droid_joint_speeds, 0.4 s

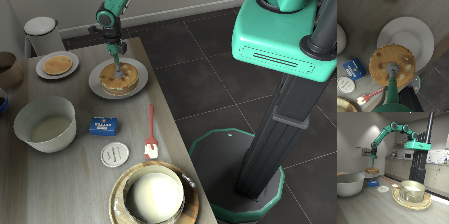R joints -15 68 15 62 -1 34 16, 563 135 117, 2 0 -100, 0 -100 0, 0. Torso joints 888. Camera 54 778 870, 26 -57 -78, -91 -40 -1

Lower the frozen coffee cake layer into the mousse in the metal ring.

[-0.37, -0.37, 0.17, 0.40, -0.02, -0.19, 0.39, 1.00, 0.000]
